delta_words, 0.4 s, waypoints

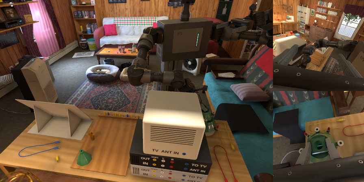R 402 647 791, 65 75 -5, -9 1 -100, 40. L 492 209 933, -95 14 -29, -29 0 96, 110. Camera 1600, -2 54 84, 100 3 0

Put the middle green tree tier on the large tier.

R right 30 down 3 away 6 tipaway 0 close 12 L right 0 tipaway 0
